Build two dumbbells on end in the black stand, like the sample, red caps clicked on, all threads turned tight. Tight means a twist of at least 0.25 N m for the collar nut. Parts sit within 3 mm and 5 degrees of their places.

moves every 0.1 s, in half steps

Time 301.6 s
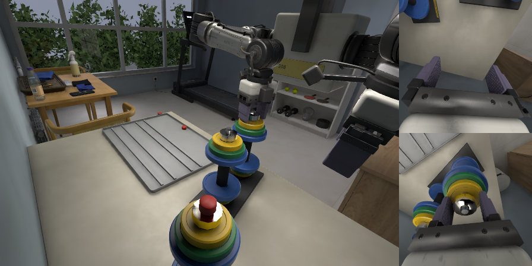C529 R542562392500600501587500550054e504506463 L561546321487599512566500575094e644504341

R501500499500394500500
R500500500500394500500e500504500
R501500501500394500500
R500500500500394500500
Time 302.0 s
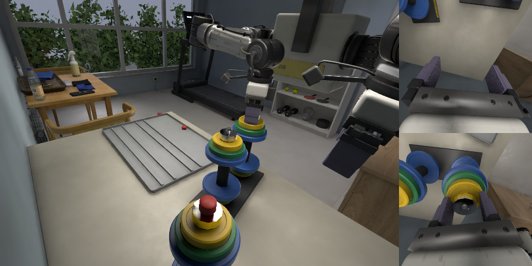C529 R542562392500600501524500597054e504508463 L561546321487599512566500575094e644504341

R500500500500396500500e499504501
R500500500500396500500
R500500500500394500500
R500500500499394499500e499502501
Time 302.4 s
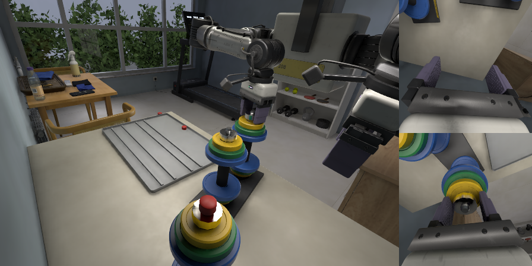C529 R542562392500600500448499586054e503510463 L561546321487599512566500575094e644504341

R500498500499394499500
R500498500500394500500
R501500499500394500460
R501500499500394500460e501498499
